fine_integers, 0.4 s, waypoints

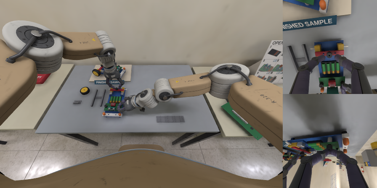R 369 128 867, 23 68 -69, -95 32 0, 0, tips 0 -8 145, 0 8 145. L 505 168 879, 0 0 -100, -7 -100 0, 24, tips 0 21 146, 0 -20 147. Base. Head 0 54. Camera 94 0 1374, 58 0 -81, 0 -100 0
36892,12841,86723,-14142,19617,6024,0,0,-791,14456,0,773,14532,50455,16812,87881,-31380,1031,2,2432,0,2076,14621,0,-2016,14687,0,0,0,-12,9484

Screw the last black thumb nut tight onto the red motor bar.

36882,12744,86410,-14202,19748,5947,0,0,10,14057,0,-577,13882,50615,16811,87983,-28539,-13144,44,2439,0,2074,14626,0,-1877,14594,3,-10,0,6,9483
